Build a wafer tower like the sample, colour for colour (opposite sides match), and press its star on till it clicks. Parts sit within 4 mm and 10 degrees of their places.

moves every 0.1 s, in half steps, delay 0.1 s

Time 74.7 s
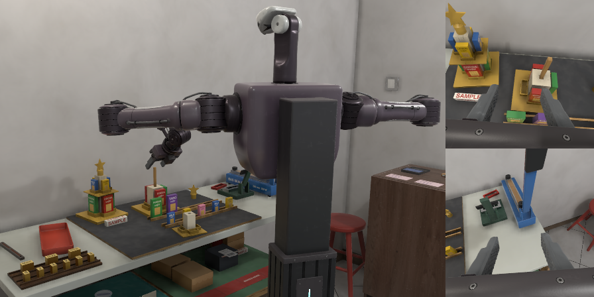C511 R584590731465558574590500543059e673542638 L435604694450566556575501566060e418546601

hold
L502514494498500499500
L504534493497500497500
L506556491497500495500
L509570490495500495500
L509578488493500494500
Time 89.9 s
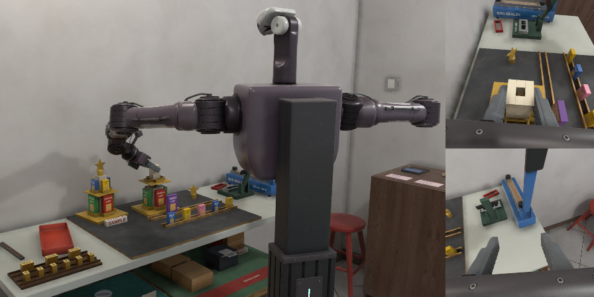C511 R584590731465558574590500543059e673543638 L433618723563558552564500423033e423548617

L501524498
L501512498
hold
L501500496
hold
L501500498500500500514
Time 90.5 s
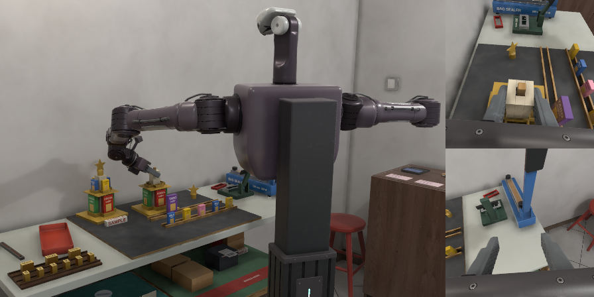C511 R584590731465557574590500543059e673543637 L433621723562558552564500423033e424550618

hold
hold
hold
hold
hold
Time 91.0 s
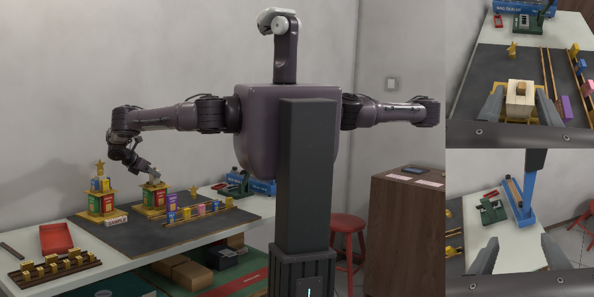C511 R584590731465558574590500543059e673543638 L433621723563558552564500423047e424550619

hold
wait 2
Re498490508 L502496499e506500510
R501490498e498482508 L502488499e506490510
R501474498e498472506 L501474496e504476507
R502458499e498458506 L501460496e502464507
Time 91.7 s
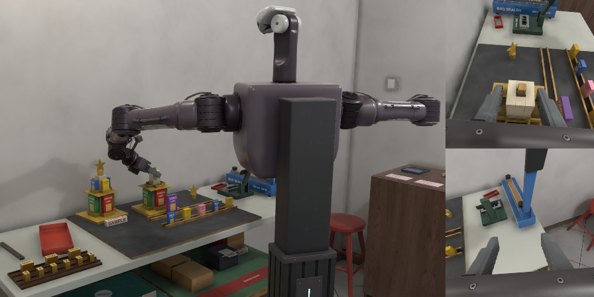C511 R584588731465558574590500543059e673540637 L433618723563558552564500423047e424547619

R501450496e498454506 L501448496e503456505
R499446496e498454508 L503442497e501452504
R502446499e498452508 L502448499e502454507
R501458498e498454508 L501458498e504460509
R501460498e498456508 L501460498e504462507
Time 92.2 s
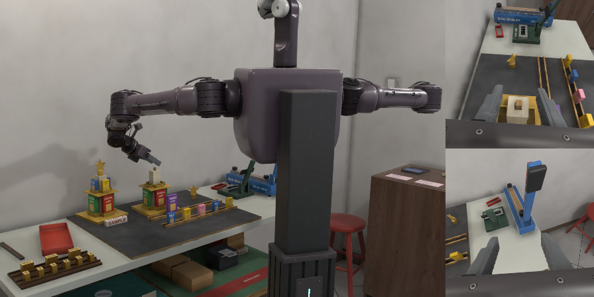C511 R584575731465558574590500543059e673527637 L433606723562558552564500423047e424534618

R502464499e498458506 L502464499e504464507
R501478496e498464506 L503476497e506474510
hold
hold
hold
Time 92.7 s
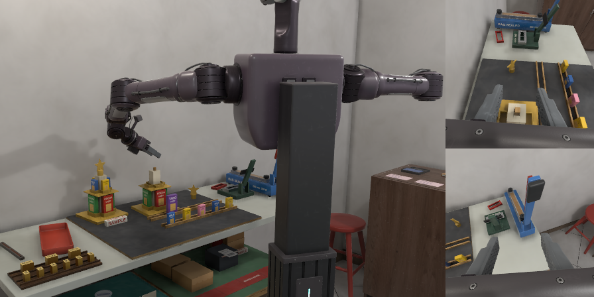C511 R584569731465558574590500543059e673520637 L433600723562558552564500423047e424529619

L501496498
hold
L507500498498496501497
L519506499496490501496
L531514500492482500500
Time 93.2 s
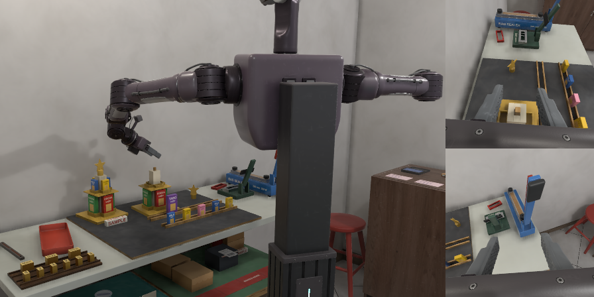C511 R584569731465558574590500543059e673521637 L434600723561559552566499425047e423529617

L545522502487474501500
L555526504487468503500
L559526505487466503500
L557526503485466500500
L555526502485466500500
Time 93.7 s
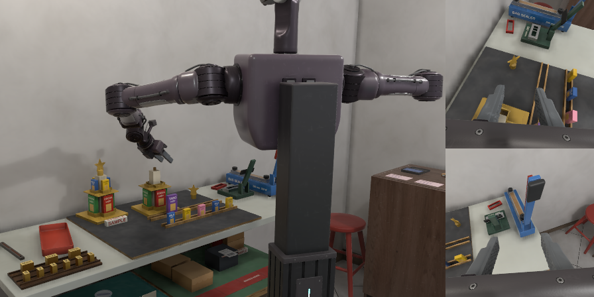C511 R584569731465557574590500543059e673521637 L447607724545567559584492446043e422533611

L555528502485468502500
L558528501485468502500
L558526501485466502500
L556528501485466502500
L556528501485466502500
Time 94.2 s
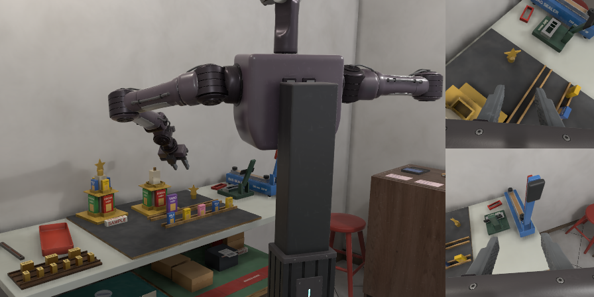C511 R584569731465558574590500543059e673520638 L465616725523577560597487480043e425538616

L556528501485466502500
L556528501485468502500
L554528498485468502500
L556528499485466500500
L556528499485466500500
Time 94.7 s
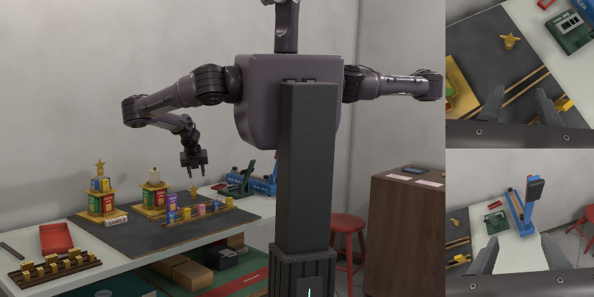C511 R584569731465558574590500543059e673520638 L480624726503585552598488514043e435545629

L556528499485466502500
L555528496485466502500
L557526497485466502500
L555526496485466502500
R499498498 L557526497485468500500
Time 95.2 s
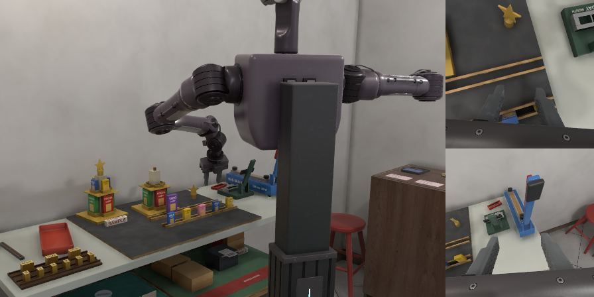C511 R585569731465558574590500543059e673521637 L496633726487592537588494546043e455552644

L555526496485468500500
L549522497487470503500
L538516496491476502500
L524510494494486500500
L508504494
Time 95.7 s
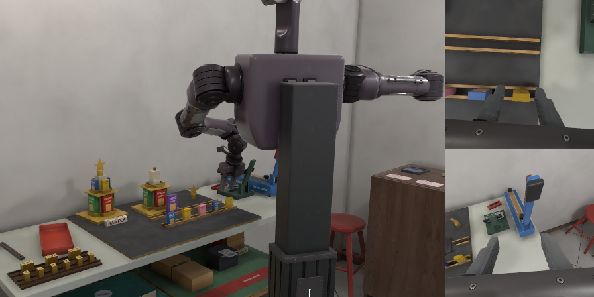C511 R585569731465558574590500543059e673520638 L508638726479595524575500566043e476555652

L501498498500498500500
hold
hold
L499514498500502500497
L497532497501502498496
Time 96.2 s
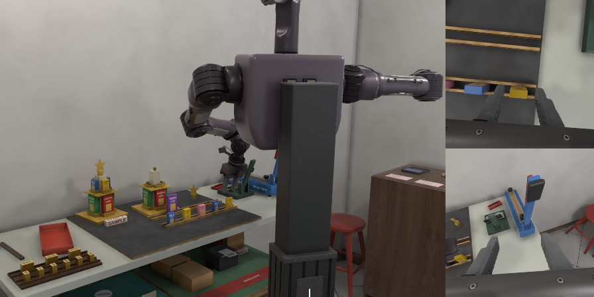C511 R584569731465557574590500543059e673520638 L509639726479595522574501567043e478555652

L495536497
L494530498502500501500
L498522499502500501497
L499514498
L499508498500500500497
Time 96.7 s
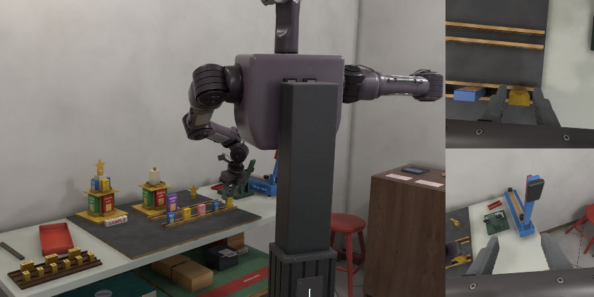C511 R585569731465558574590500543059e673520638 L508648726479595523575500566037e480557651

L499504498
L499500498500500500497
hold
L499498498501500498497
hold
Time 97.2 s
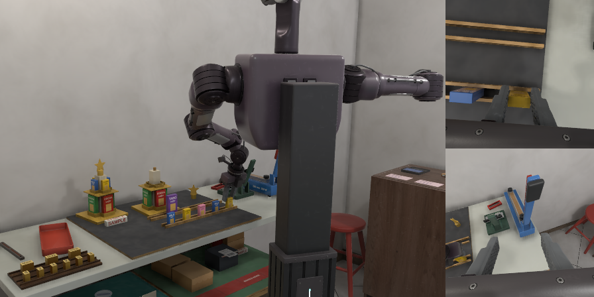C511 R585569731465557574590500543059e673520638 L508649726479595523575500566029e480557651

hold
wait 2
L497498495
hold
L497498495
hold
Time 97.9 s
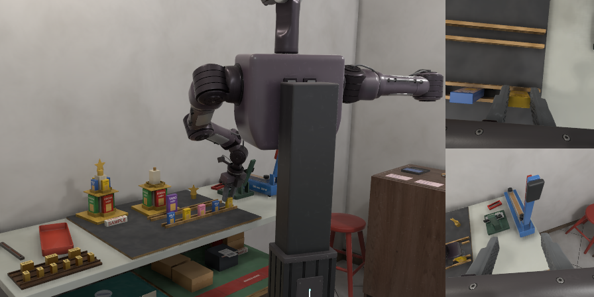C511 R585569731465557574590500543059e673520638 L508649726480595523575500566029e480557651

hold
hold
L499476496
L495456497
L475450500
L452454500
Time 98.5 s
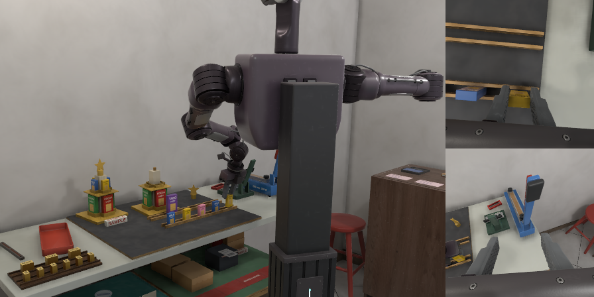C511 R585569731465557574590500543059e673520638 L506642726480595523575500566029e475555651

L427460501
L407466500
L402460501500502500500
L406452502
L410446503
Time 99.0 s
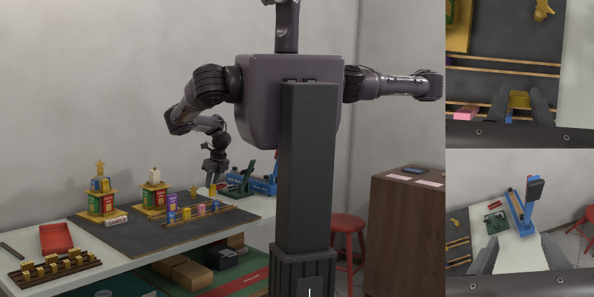C511 R584569731465558574590500543059e673520638 L485632727480595523575500566029e458550647

L413442501
L413442499
L413442501500502500500
L413442501
L413440501
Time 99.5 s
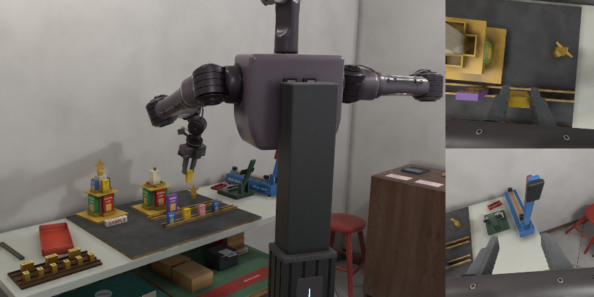C511 R585569731465557574590500543059e673521637 L461616728480595523576500565029e446542643

L413442501
L413442501
L413442501
L415446502500502500500
L417462500
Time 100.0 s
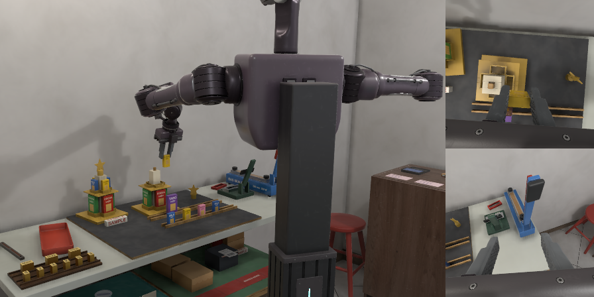C511 R584569731465557574590500543059e673521637 L434599729480595523577500564029e439532640

L430486498
L460522495
L486552496
L500566494
L504566493
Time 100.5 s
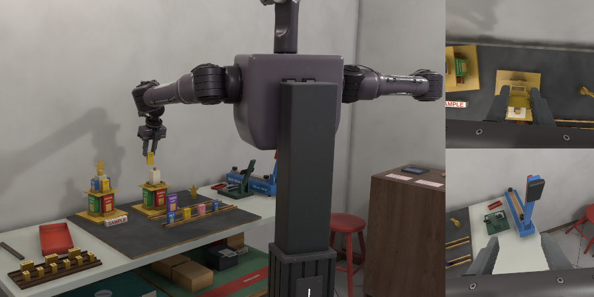C511 R584569731465558574590500543059e673521637 L424607729480595523577500564029e439534639

L503558495
L503546495
L503526495
hold
hold
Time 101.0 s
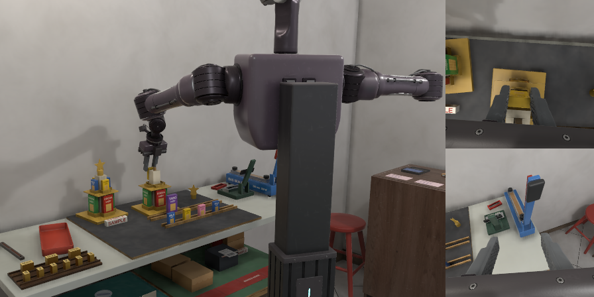C511 R584569731465558574590500543059e673521637 L425617729480595523577500564029e440539639

hold
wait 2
L499502498
L499508496
L501514496
L501516496
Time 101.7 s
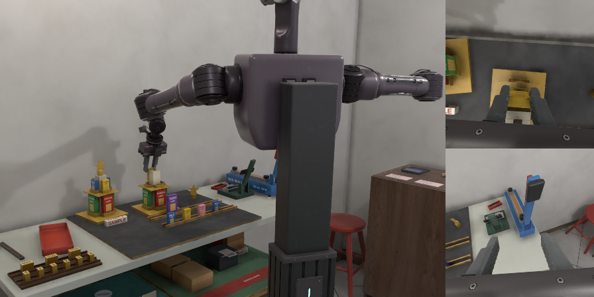C511 R584569731465558574590500543059e673521637 L425619729480595523577500564029e441539639

L501516496
L499512496
L499506498
hold
L501498496
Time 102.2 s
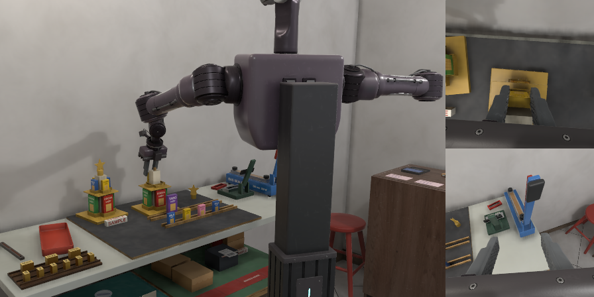C511 R584569731465558574590500543059e673521637 L425622729480595523577500564029e442540639

hold
L501498496502500501514
hold
L499498496500500500500
hold
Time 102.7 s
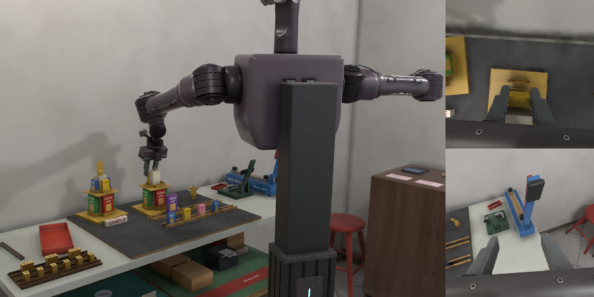C511 R584569731465557574590500543059e673521637 L425622729480595524577500564036e441541639

L501498498
hold
hold
hold
L499478496
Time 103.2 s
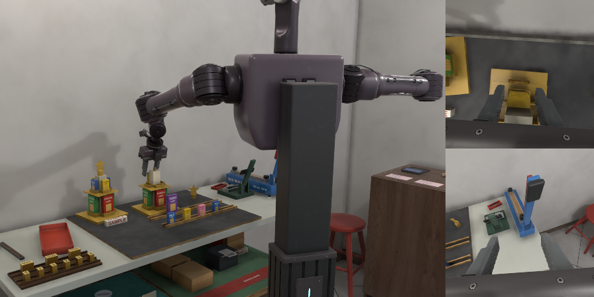C511 R584569731465558574590500543059e673521637 L425622729480595523577500564043e441541639

L501458496502500501500
L506440491507500506500
L517434482513500512500
L536462460517498515500
L556500438517498513500
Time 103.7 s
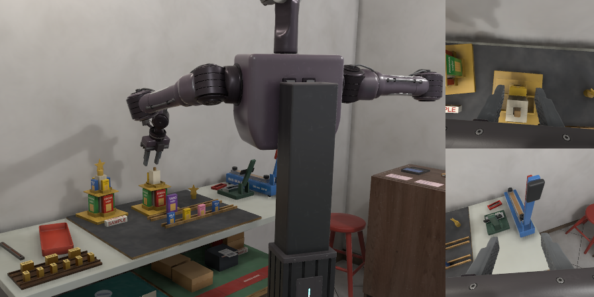C511 R584569731465557574590500543059e673521637 L430609723471590533576500565043e432539629

L566522431515500512500
L566526433515500512500
L565532437515498512500e488516466
L562538438515498512500
L558544439515500512500
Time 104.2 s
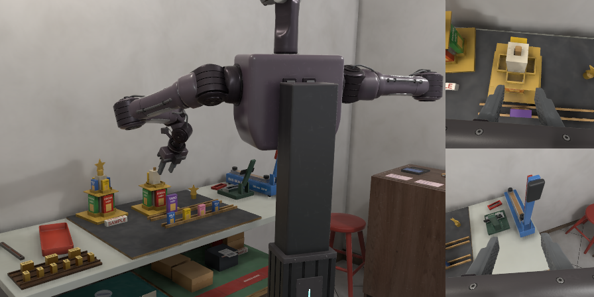C511 R584569731465558574590500543059e673521638 L446617707461581545576500566043e427544616

L557550443515500512500
L554554444515500514500
L554554444515500514500
L552554446515500512500
L549552449514500510500
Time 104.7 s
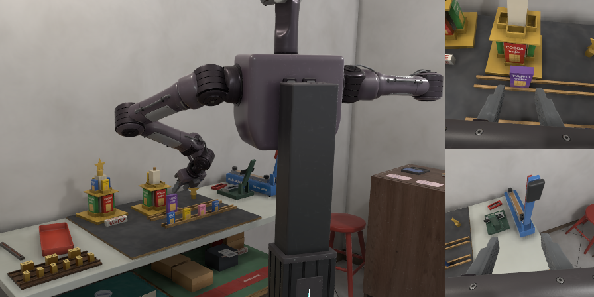C511 R584569731465557574590500543059e673521638 L462632692452568555575500566043e428547616

L536542458512498509500
L525528469509498506500
L513514483503500503500
hold
L499502496
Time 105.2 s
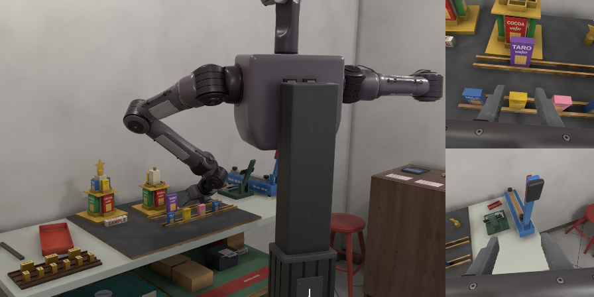C511 R585569731465558574590500543059e673521638 L468638685448562559575500566043e433546626

hold
hold
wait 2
L500500500
hold
hold
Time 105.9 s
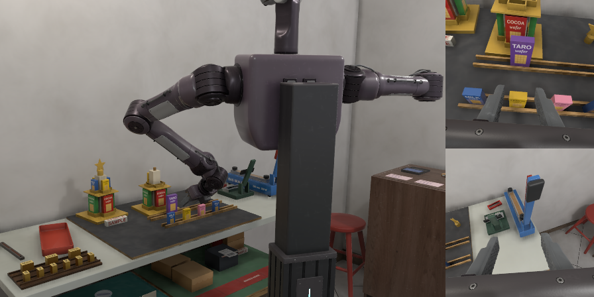C511 R584569731465558574590500543059e673521638 L468639686448562559575500566043e434547626

hold
L496516501502500501497
L493534502
L493536504500502500500
L493530504
L495524503501500498497
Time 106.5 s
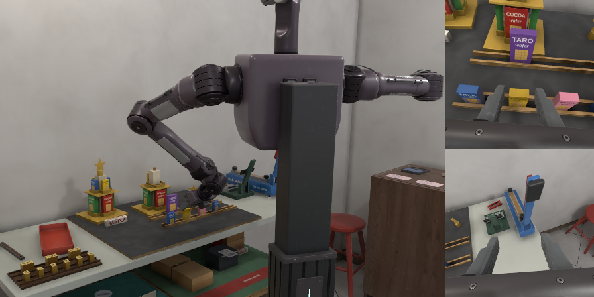C511 R585569731465558574590500543059e673521638 L467646687448561559575500566040e437548630

L496516499
L499510498500500500497
hold
L498500499500500500497
hold
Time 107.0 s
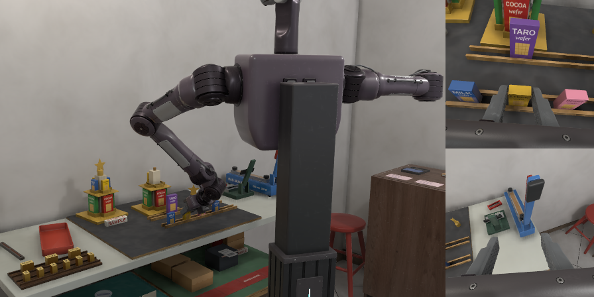C511 R585569731465557574590500543059e673521638 L467649687448561559575500566031e438549631

L499500498500500500497
hold
L499496498
L499478498
L496458499
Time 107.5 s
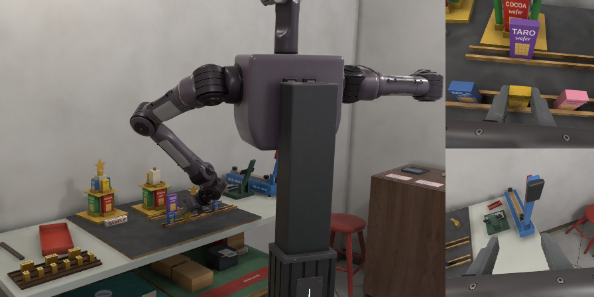C511 R585569731465558574590500543059e673521638 L466647687448561559575500566029e437548630

L487446509
L471438521
L456434534500502500500
L444430545
L441428548
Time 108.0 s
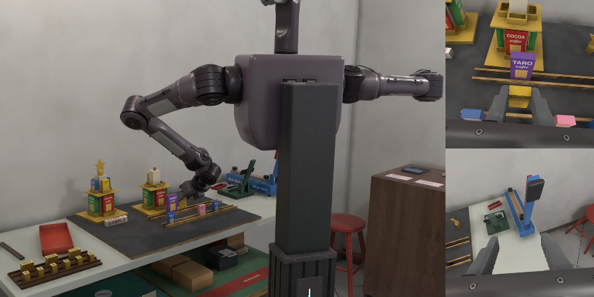C511 R585569731465557574590500543059e673521638 L459632693449562560576500565029e428540622

L442428546e476470473
L444438545502502501500e484468483
L446452548
L450476549
L452496547500500500500
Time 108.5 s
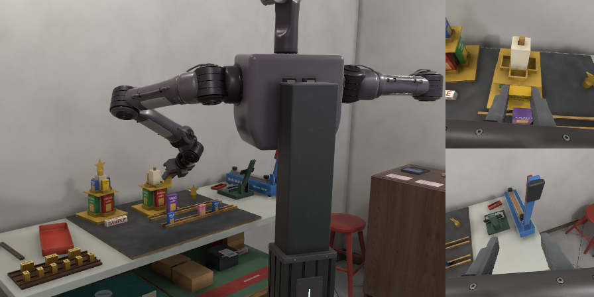C511 R584569731465557574590500543059e673520638 L442616709449561561576500565029e424533617

L460506541500502500500
L468506533
L483504516
hold
L501498496
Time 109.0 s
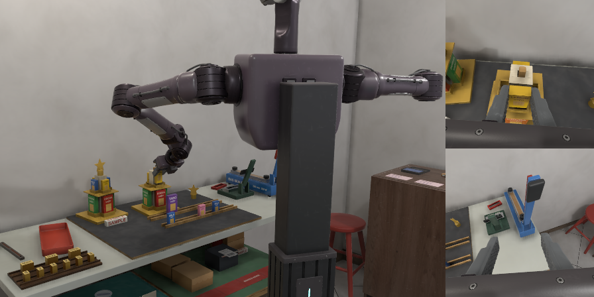C511 R584569731465558574590500543059e673521638 L435618716450561561577500564029e425533619

hold
hold
L498504499
L498508499
L499512498
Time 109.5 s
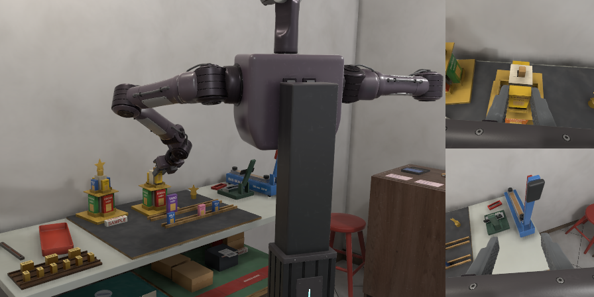C511 R584569731465557574590500543059e673520638 L435618716449561561577500564029e425533620

L501516496
L501516496
L501512498
L501506498
hold
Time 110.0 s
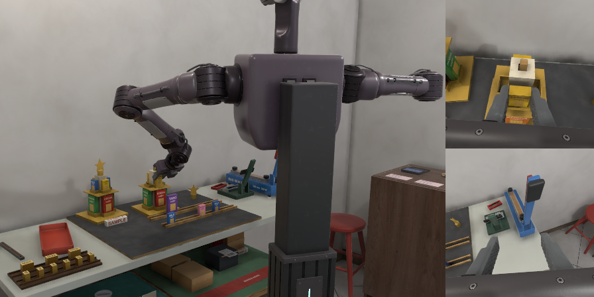C511 R584569731465558574590500543059e673520638 L435623716449561561577500564029e426535621

hold
hold
hold
L499498498500500500514
hold
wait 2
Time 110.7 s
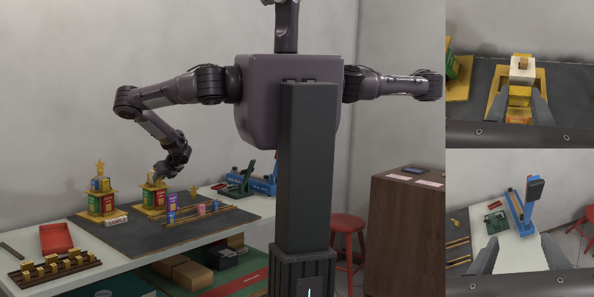C511 R584569731465558574590500543059e673520638 L435623716449561561577500564030e426534621

hold
hold
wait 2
L507482489
L520468480
L549482478498500499500
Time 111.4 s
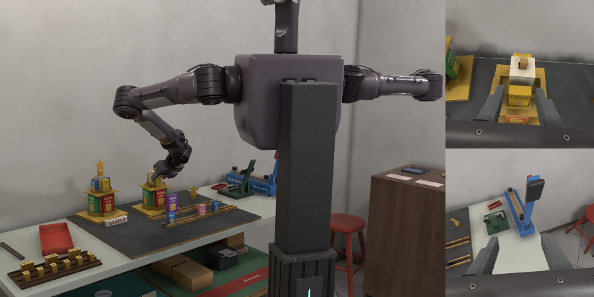C511 R584569731465558574590500543059e673520638 L437619714450561561577500564043e425534619

L576508481497498497500
L590530487
L595544494497498497500
L596548497
L597544493497498497500
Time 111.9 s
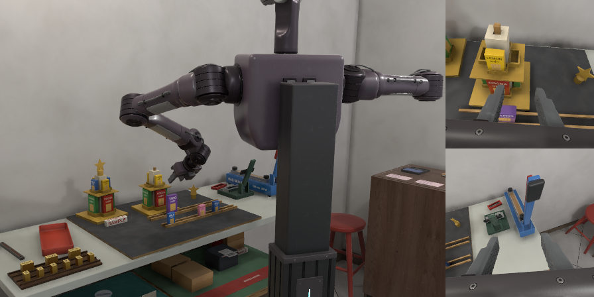C511 R585569731465558574590500543059e673520638 L459626712450564558576500565043e434546627

L600538492497498497500
L600534492
L601530494499500498500
L597526495497498497500
L578520496
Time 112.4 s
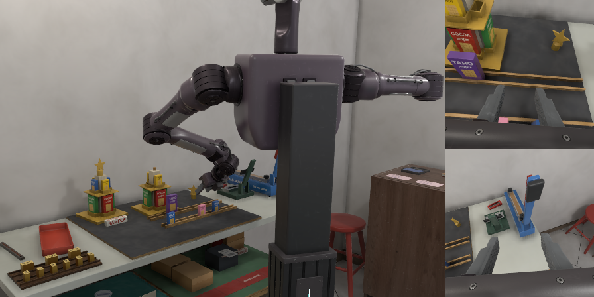C511 R585569731465557574590500543059e673520638 L487636711451567556575500566043e452562634

L555512496499500498500
L526504497
hold
L499500498
hold
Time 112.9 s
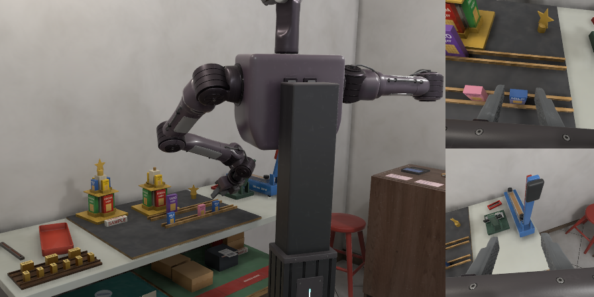C511 R584569731465557574590500543059e673520638 L497639710451568555575500567043e457565636

L500500500500500500497
L496516501500500500496
L493532502
L491536504
L493532504500500500497
